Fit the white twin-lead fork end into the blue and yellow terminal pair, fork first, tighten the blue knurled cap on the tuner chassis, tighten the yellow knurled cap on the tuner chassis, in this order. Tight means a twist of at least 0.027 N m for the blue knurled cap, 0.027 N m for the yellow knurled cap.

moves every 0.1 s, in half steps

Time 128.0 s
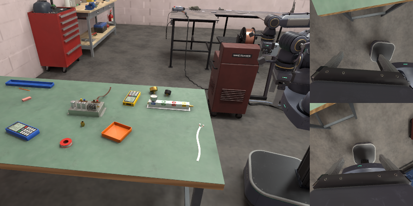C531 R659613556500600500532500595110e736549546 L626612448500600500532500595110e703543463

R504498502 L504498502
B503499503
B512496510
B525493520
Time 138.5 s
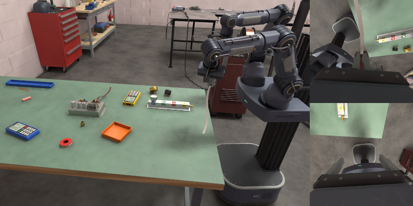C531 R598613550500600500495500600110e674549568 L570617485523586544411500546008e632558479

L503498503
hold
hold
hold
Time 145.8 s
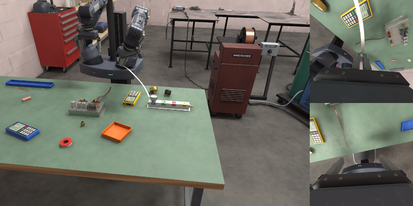C531 R398613589500600500403500523110e401549667 L453617545464587534431500427008e476558603

B516435515
B515435515
B515438515
B514442514
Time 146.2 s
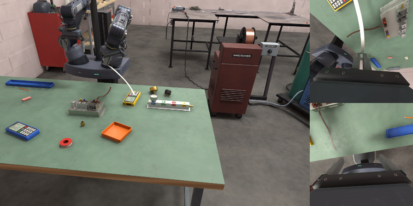C531 R373613588500600500402500518110e374549666 L430616546462587533435500424008e451558605

B514443513
B513447512
B512451511
B510455511
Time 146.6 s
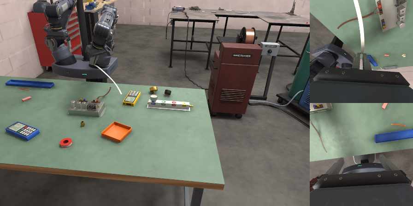C531 R353613586500600500401500514110e350549664 L411617546461587531438500422008e429558606

B509459510
B509462509
B508466508
B507471507
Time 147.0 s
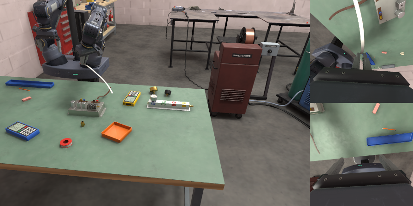C531 R340613584500600500401500512110e334549662 L400617547460587530440500420008e415558607

B506475505
B505479504
B504485504
B502490503
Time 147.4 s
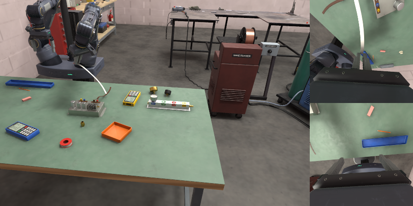C531 R330613583500600500401500510110e324549661 L391617546460587530441500419008e406558607

B501494501
hold
hold
hold
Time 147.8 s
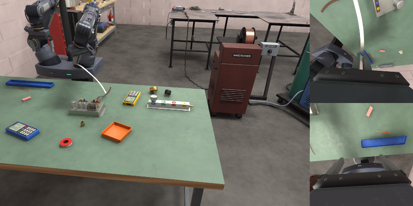C531 R329613583500600500401500510110e323549661 L390617546460587530441500419008e405558607

hold
hold
L499500502500494500500
L502502501500484500500
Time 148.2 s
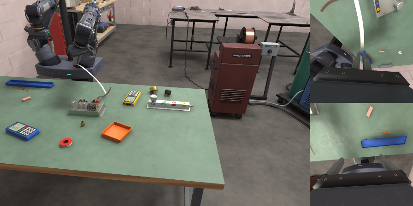C531 R329613583500600500401500510110e323549661 L390617546459586528444500417008e405558607

L504504501500470500500
L506506499498458499500
L507510498498448499500
L510512498500440500500
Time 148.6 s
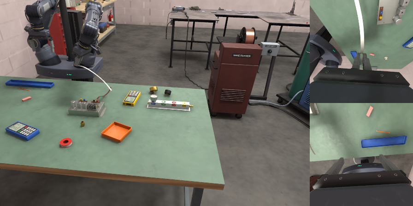C531 R329613583500600500401500510110e323549661 L391619545453587516469500405008e407554613

L511514496500436500500
L511514496500434500500
L511514496498434499500
L511514496498434499500
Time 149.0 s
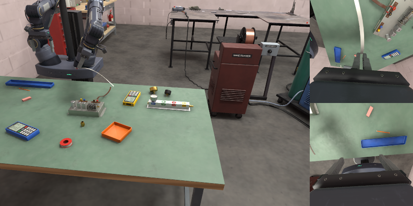C531 R329613583500600500401500510110e323549661 L394623544451587492518501402008e408549623

L508512496500436500500
L510512498500434500500
L511514496498434499500
L511516496498434499500
